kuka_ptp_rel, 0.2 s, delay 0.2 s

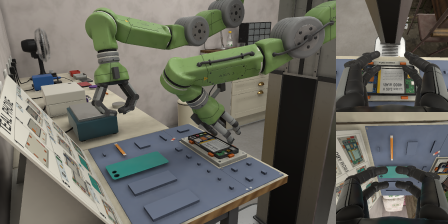R joints -5 16 44 42 147 126 -39, 595 -105 125, 0 20 -98, -100 -2 0, 14, tips 18 -15 130, 18 15 130, -18 14 131, -18 -15 131. L joints -24 -11 65 28 124 164 43, 307 26 51, -65 -1 -76, -1 100 0, 53, tips 19 35 147, 18 -34 147, -18 -34 147, -18 34 146. Torso joints 797. Base. Camera 788 562 359, -45 -84 -32, -88 48 -4

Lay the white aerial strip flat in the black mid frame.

R: PTP_REL {A1 0.00, A2 0.01, A3 -0.12, A4 0.01, A5 0.09, A6 -0.15, A7 0.08}
L: PTP_REL {A1 -0.04, A2 0.54, A3 -0.20, A4 -1.39, A5 3.20, A6 -3.63, A7 3.02}
L: GRIP(53.4)
SET_torso({t1 0.8})
